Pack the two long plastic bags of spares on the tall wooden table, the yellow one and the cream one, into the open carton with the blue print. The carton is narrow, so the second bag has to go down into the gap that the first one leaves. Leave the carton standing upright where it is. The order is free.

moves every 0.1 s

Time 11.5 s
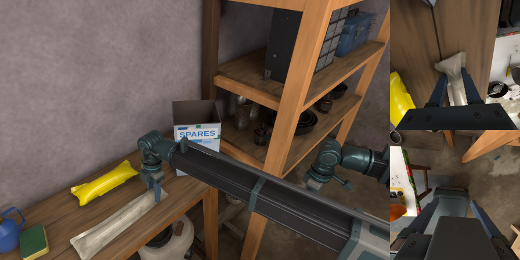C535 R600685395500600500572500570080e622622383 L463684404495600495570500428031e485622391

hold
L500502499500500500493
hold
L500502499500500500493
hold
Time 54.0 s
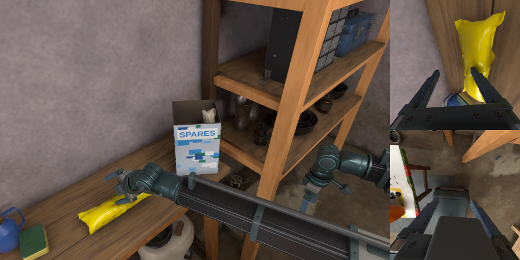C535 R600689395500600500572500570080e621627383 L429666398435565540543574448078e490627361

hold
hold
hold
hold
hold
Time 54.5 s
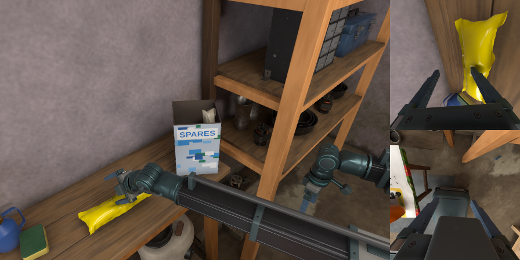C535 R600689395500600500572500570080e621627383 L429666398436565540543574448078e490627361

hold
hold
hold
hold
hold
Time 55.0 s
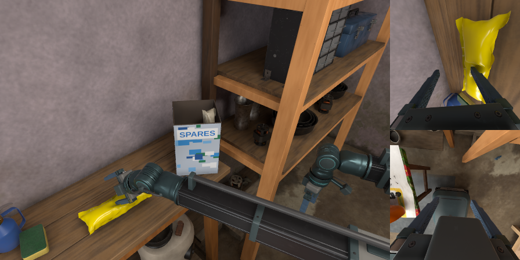C535 R600689395500600500572500570080e621627383 L429666398436565540543574448078e490627361

hold
hold
hold
hold
hold
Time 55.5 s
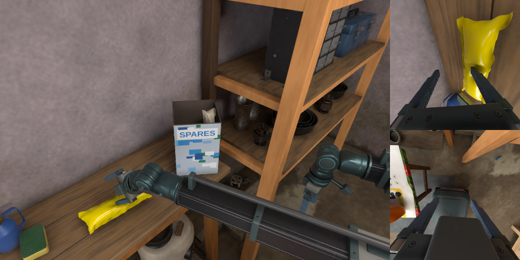C535 R600689395500600500572500570080e621627383 L429666398436565540543574448078e490627361

hold
hold
hold
hold
hold
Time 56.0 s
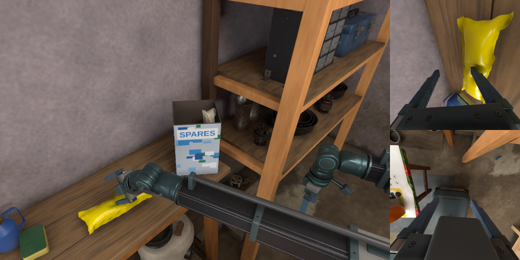C535 R600689395500600500572500570080e621627383 L429666398436565540543574448078e490627361

hold
hold
hold
L506511496497499497500
L512518493492498495500
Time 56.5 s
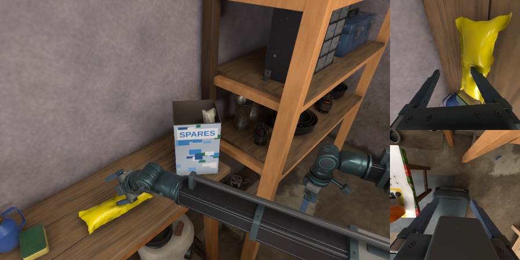C535 R600689395500600500572500570080e621627383 L429667398436566539544573447077e490627361

L517524493488497492500
L518528494486497489500
L498506500500500500500
R497502500 L493501501505500502500
hold
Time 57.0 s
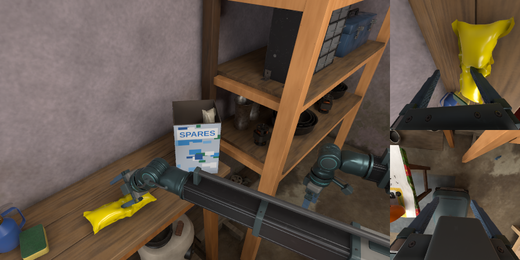C535 R600689394500600500572500570080e621626383 L434670397437572530546565440076e492626365

L494507501
hold
hold
hold
hold
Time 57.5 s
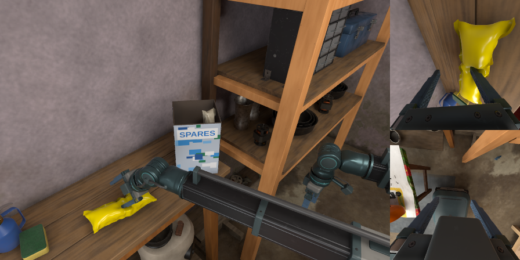C535 R600688395500600500572500570080e621626383 L434670397438573530547565440076e492626365

hold
hold
hold
hold
hold
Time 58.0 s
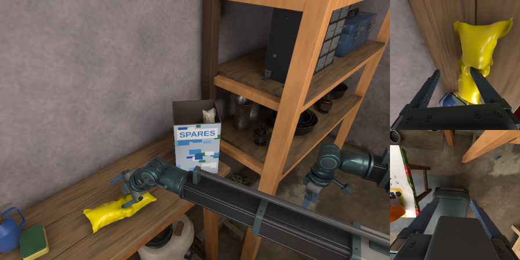C535 R600688395500600500572500570080e621626383 L434670397438573529548565440076e492626365

hold
hold
hold
hold
L493505500
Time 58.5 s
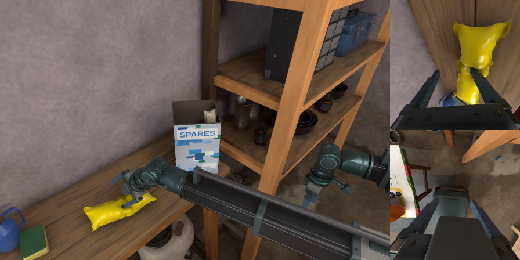C535 R600688395500600500572500570080e621626383 L434670397438573529548564440076e492626365

hold
hold
hold
R498502500
hold
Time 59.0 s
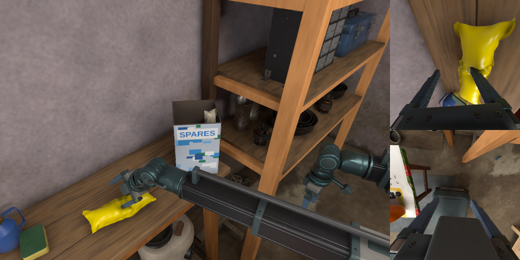C535 R600689395500600500572500570080e621626383 L433671397438573529548565440076e492626365

hold
hold
hold
hold
hold
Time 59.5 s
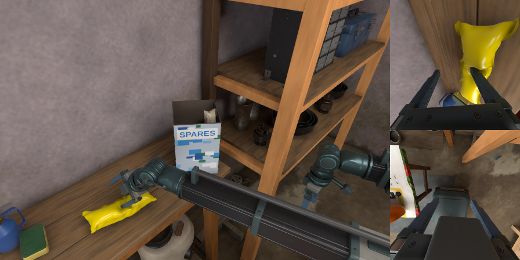C535 R600689395500600500572500570080e621626383 L433671397438573530548565441077e491626365

hold
hold
hold
hold
L497504499502501500497
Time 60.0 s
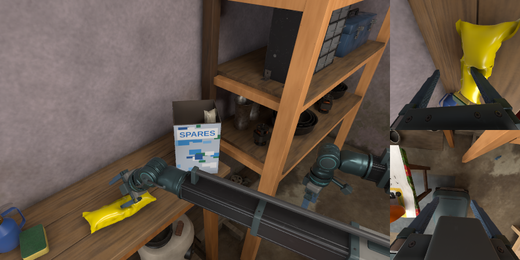C535 R600689395500600500572500570080e621626383 L433671397438573530548565440077e491626365

hold
hold
L497503500502500501503
hold
hold
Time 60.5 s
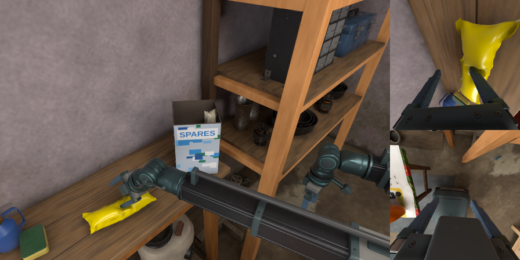C535 R600689395500600500572500570080e621626383 L433671397438573530547565440072e491626365

L497503500
hold
hold
hold
hold
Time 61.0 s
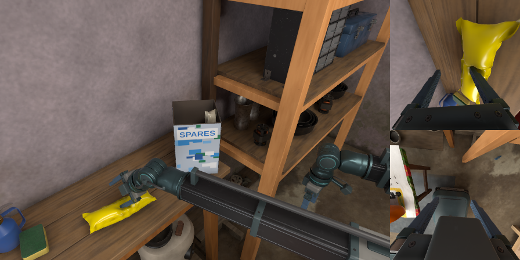C535 R600689395500600500572500570080e621626383 L432671397438573530547565440073e491626365

hold
hold
hold
hold
hold
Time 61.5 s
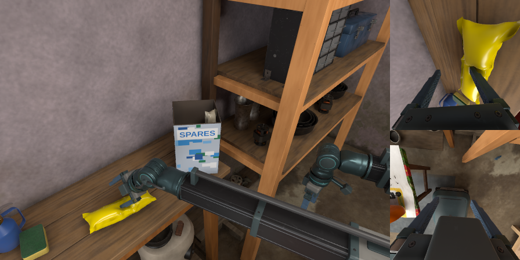C535 R600689395500600500572500570080e621626383 L432671397438573530547565440073e491626365

hold
hold
hold
hold
hold
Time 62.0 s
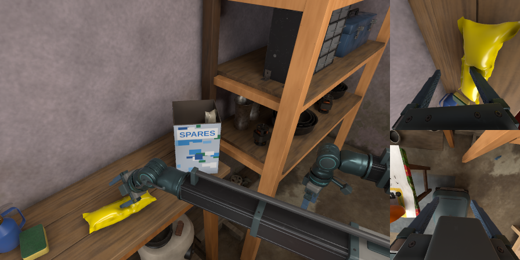C535 R600689395500600500572500570080e621626383 L432671397438573530547565441073e491626364

R499500499 L498502500
R499494499e504494503 L498497500e505494503
R499486499e504485503 L499488499e505485503
R499478499e504479504 L499480499e506479502
R499472499e504477504 L498474500e507477502
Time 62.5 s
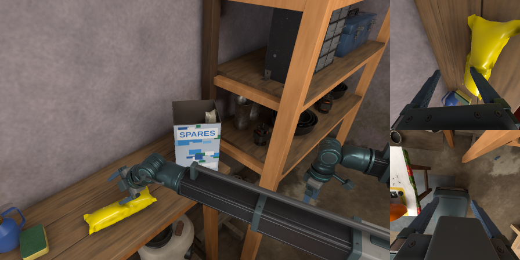C535 R599682395500600500572500570080e621621383 L432664397438572531547566441075e491621364

R500469499e504476504 L499471500e508476502
R500470499e504477503 L500473499e508477502
R500471499e504477503 L500476498e506477503
R500471499e504477503 L500476498e505477504
R500471499e504477503 L500477498e505477504
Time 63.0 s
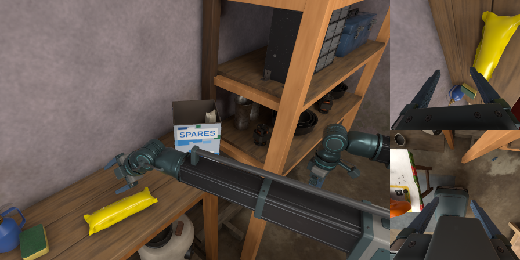C535 R599670395500600500572500570080e621609383 L432651397437571532546567442075e492609364

R500475499e504477503 L500480499e503477505
R500482499e504482503 L499488499e502482506
hold
hold
hold
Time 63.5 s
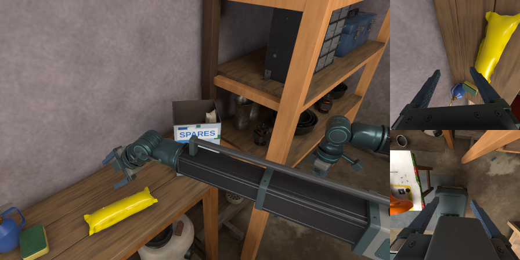C535 R599664395500600500572500570080e621601383 L432646397438572531547566441075e491601364

hold
R500500498
hold
hold
hold
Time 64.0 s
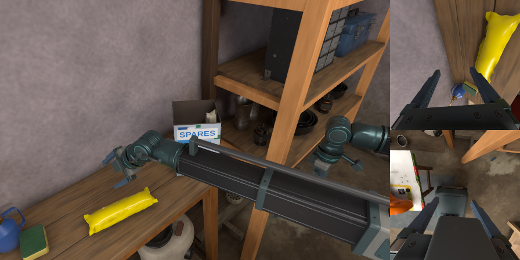C535 R599664395500600500572500570080e621602383 L432646397438572531547566441075e491602364

hold
hold
hold
hold
hold
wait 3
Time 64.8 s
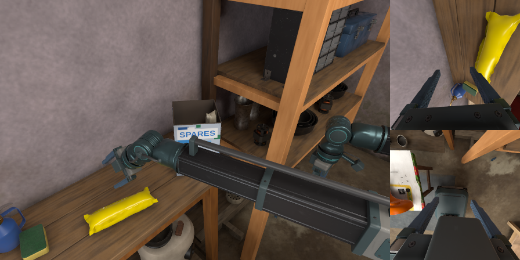C535 R599664395500600500572500570080e621602383 L432646397438572531547566441075e491602364

hold
hold
L504508498496500498505
L509514497491501496500
L513519498487502493500
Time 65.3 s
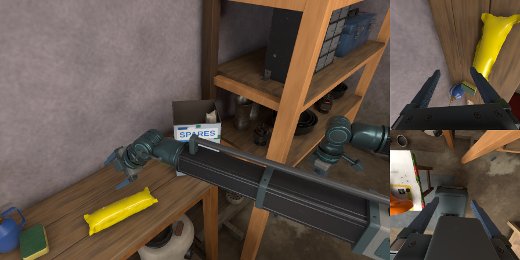C535 R599664395500600500572500570080e621602383 L434648397440576527549561437075e491602366

L516521497484503492500
L517520496483503491500
L517518496483503491500
L517516496483503491500
L517513496482503491500
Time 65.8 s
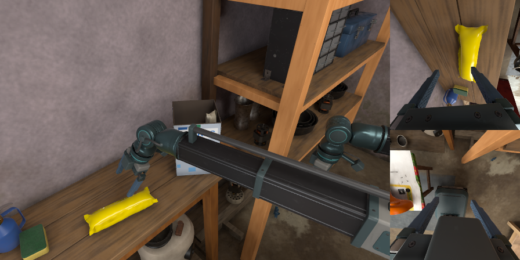C535 R599664395500600500572500570080e621602383 L442656396454589506552532420080e491602377

L517510496482502491500
L516508496483502491500
L514505497486502492500
L510503497490502494500
L505502497495501497500
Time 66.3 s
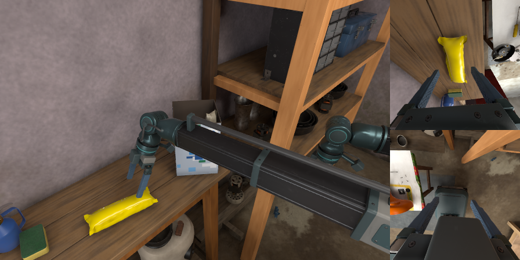C535 R599664395500600500572500570080e621602383 L450659395466593482550502414080e490602389

hold
hold
hold
R500502499 L500504499
R500508499e504507504 L500510499e504507505
R500516499e504516504 L500518499e504516505
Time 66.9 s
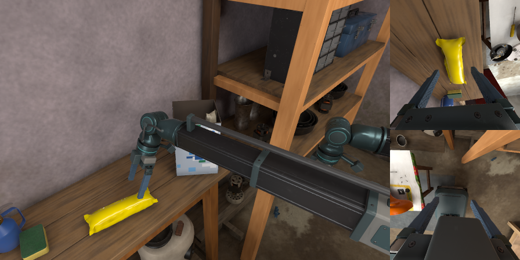C535 R600666395500600500572500570080e621603383 L450661395467593481550500414080e490603390

R499524499e504521503 L499526499e502521505
R499529498e504523503 L500531499e501523504
R500530498e504523503 L500532499e501523503
R500529499e505523503 L500531499e502523504
R500529499e504523504 L500530498e503523505
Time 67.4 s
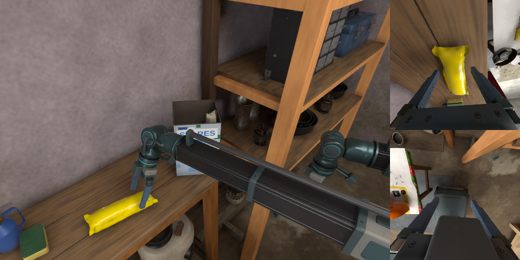C535 R599678395500600500572500570080e621615383 L450674395469593482550500414080e489615390

R500530499e504523503 L500531498e503523504
R500529498e504523503 L500530499e503523505
R500525499e504523503 L499526499e505523506
R500517499e504517503 L500518499e507517507
hold
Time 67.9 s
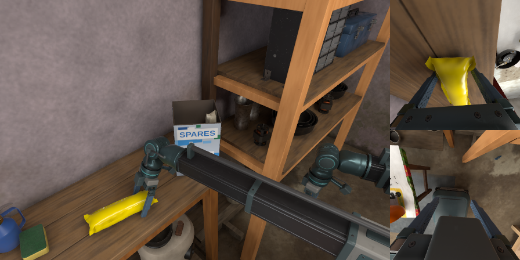C535 R599689395500600500572500570080e622626383 L450684395467593481550500414080e490626390

hold
hold
hold
hold
hold
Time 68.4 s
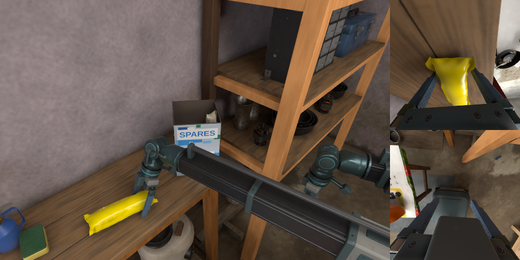C535 R599689395500600500572500570080e622626383 L450684395467593481550500414080e490626390

hold
hold
hold
hold
hold
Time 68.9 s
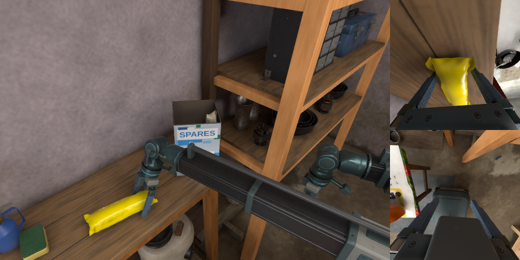C535 R599689395500600500572500570080e622626383 L450684395467593481550500414080e490626390

hold
hold
hold
hold
hold
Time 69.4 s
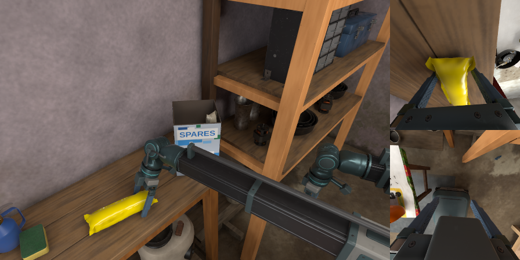C535 R599689395500600500572500570080e622626383 L450684395467593481550500414080e490626390

hold
hold
hold
hold
hold
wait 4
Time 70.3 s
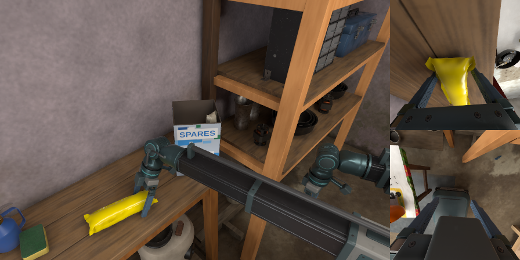C535 R599689395500600500572500570080e622626383 L450684395467593481550500414080e490626390

L500502499500500500460
L500502499500500500460
L500502499500500500460
hold
L499503499500500500460
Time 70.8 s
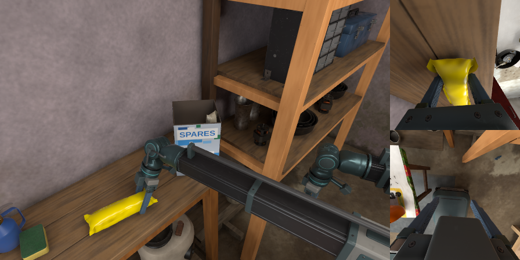C535 R599689395500600500572500570080e622626383 L450684395467593481550500414046e490626390

L499503499500500500490
L500503498500500500490
L500503498500500500490
L500503499500500500490
hold
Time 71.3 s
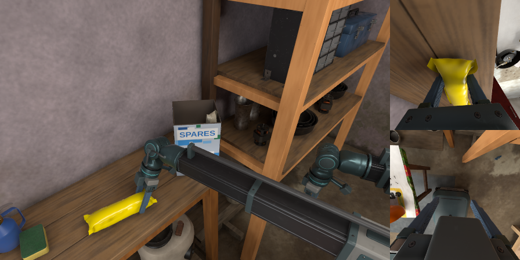C535 R599689395500600500572500570080e622626383 L450684395467593482550501413044e490626390

L500503499500499500490
L500503499500499500490
L500503499500500500490
hold
hold
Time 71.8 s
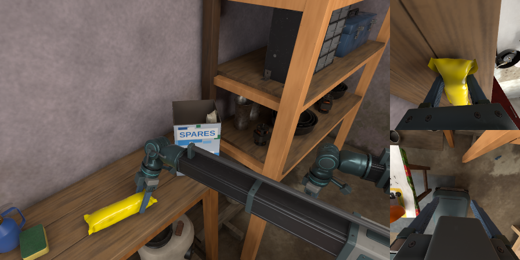C535 R599689395500600500572500570080e621626383 L450684395467593482550501413044e490626390

hold
hold
hold
R500499499 L499501498
R500496499e504496503 L499498499e503496505
R500492499e504492503 L500494499e503492505
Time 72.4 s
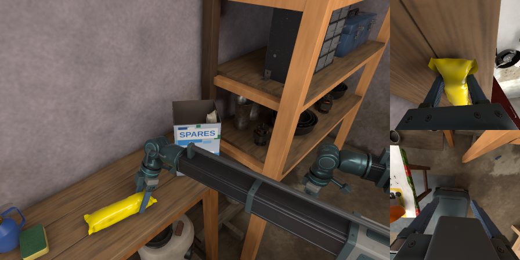C535 R599689395500600500572500570080e622626383 L450683395467593481550500413044e490626390

R500488498e504488503 L500490499e504488505
R500484498e504484503 L500486498e504484505
R500480499e504480503 L500483498e504480505
R500477499e504478504 L500479498e505478506
R500474499e504477503 L500476499e505477507
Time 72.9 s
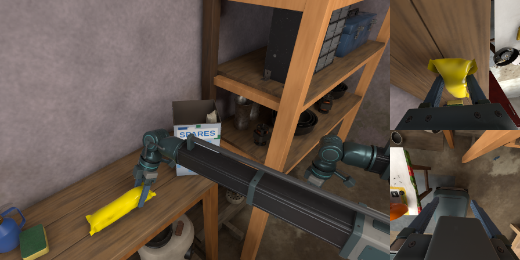C535 R599680395500600500572500570080e622617383 L450675394467593482550501413043e490617390

R500472498e504477503 L500473499e507477508
R500471498e504477503 L501473499e507477508
R500471499e504477504 L500474498500499499500e506477507
R500471499e504477504 L500473499e506477507
R500470499e504477504 L500472498e507477507
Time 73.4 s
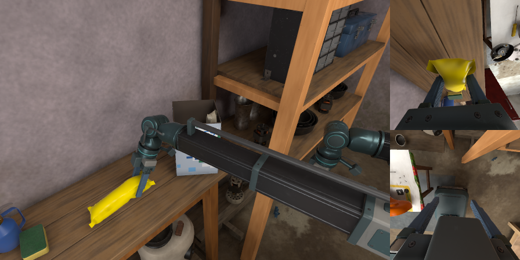C535 R599667395500600500572500570080e622605383 L450662395466592481550500413044e490605390

R500470498e504477503 L501472498e507477506
R500471498e504477504 L500473498501498499500e505477506
R500471499e504477504 L500473499e505477506
R500470499e504477504 L500473499e505477506
R500471499e504477504 L500473499e505477505
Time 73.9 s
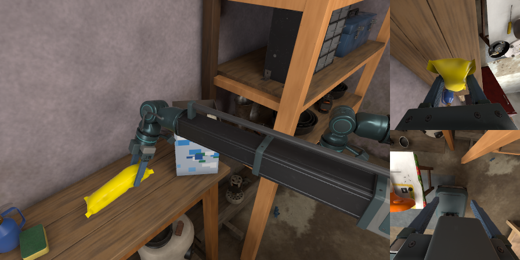C535 R600655395500600500572500570080e621592383 L450649395466592480550500413044e490592391

R499470498e504477504 L500473498e505477505
R500470498e504477504 L500473498e505477505
R500470498e504477504 L500473498e506477506
R500471499e505477504 L500474498e505477506
R500471499e504477504 L500474498e505477506
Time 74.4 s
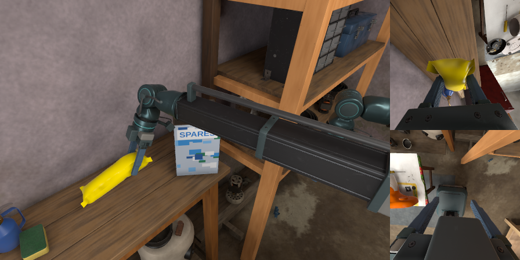C535 R599642395500600500572500570080e621580383 L450636395466592480550500413044e490580390

R500471499e505477504 L500473498e505477506
R500470498e505477504 L500473499e506477507
R500471498e505477504 L500473499e506477507
R500471498e505477504 L500474499e505477506
R500471499e505477504 L500474498e505477506
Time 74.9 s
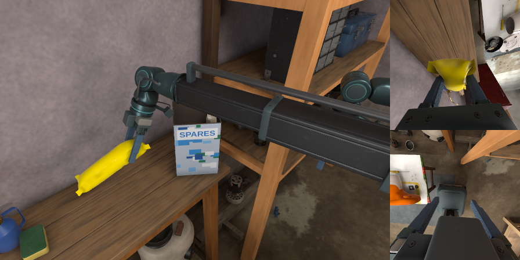C535 R599630395500600500572500570080e621567383 L450624395466592481550500414044e490567390

R500470499e505477504 L500473498e506477506
R500471498e505477504 L500474498e506477506
R500471498e505477504 L501473498e506477506
R500471498e505477504 L500474498e506477506
R500470499e505477504 L500473498e506477507
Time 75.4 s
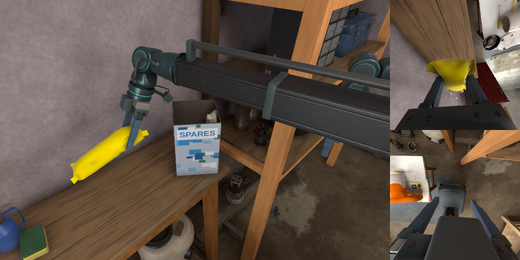C535 R599618395500600500572500570080e621555383 L450613395466592481550500414044e490555390

R500470499e505477504 L500473498e506477507
R500471498e505477504 L500474498e506477506
R500471498e505477504 L500474498e505477507
R500472498e505477504 L500475498e505477506
R500474498e505477505 L500477498e504477506
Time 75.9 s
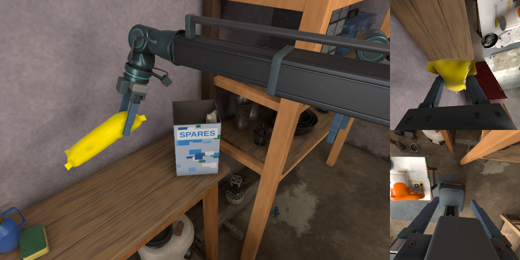C535 R599605395500600500572500570080e621542383 L450599395466592481550500414044e490542390

R500478498e505478504 L500480498e503478505
R500483498e505483505 L500485498500498499500e504483506
R500489499e505489505 L501491498e505489506
R500494499e505494505 L500496499e505494506
L500499499
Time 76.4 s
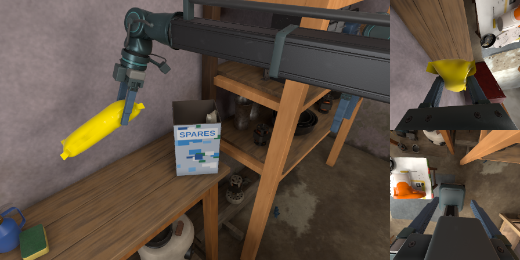C535 R599597395500600500572500570080e621534383 L450591395467593481551500414044e489534390

L500501498
hold
hold
hold
hold
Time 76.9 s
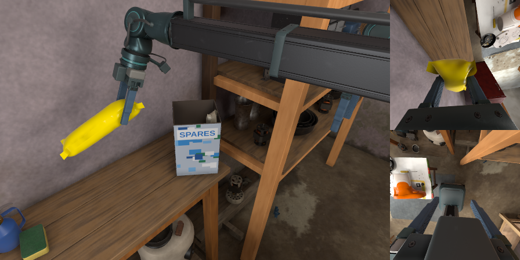C535 R599597395500600500572500570080e621534383 L450591395467593481551500414044e489534390

hold
hold
hold
hold
hold
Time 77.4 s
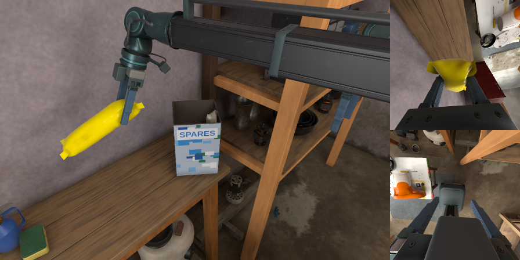C535 R599597395500600500572500570080e621534383 L450591395467593481551500414044e489534390

hold
hold
hold
hold
hold
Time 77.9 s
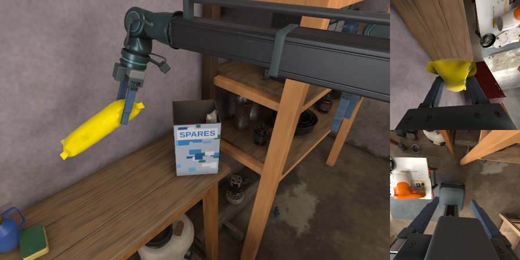C535 R599597395500600500572500570080e621534383 L450591395467593481551500414044e489534390

hold
hold
L501504499503497498500
L502507500507494496500
L501509500512491494500
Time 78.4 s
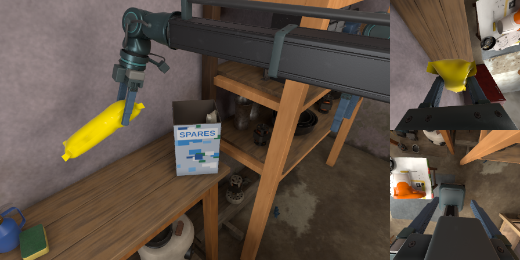C535 R599597395500600500572500570080e621534383 L451592395471594484553502415044e488534389

L501509501515490494500
L501507501516490494500
L503506502516490494500
R500500498 L503504502516490493500
L503502504516490493490
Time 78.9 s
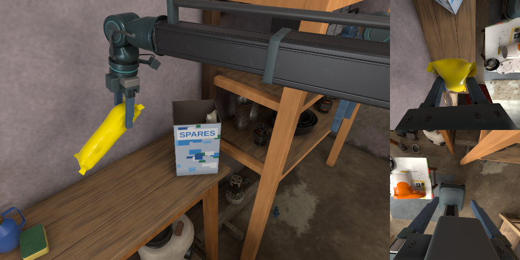C535 R599597395500600500572500570080e621534383 L452595397484599506568515428042e481534378

L504500505516490493500
L506498507516490493500
L507496508515490493490
L507494510515490492490
L508493512515491492490
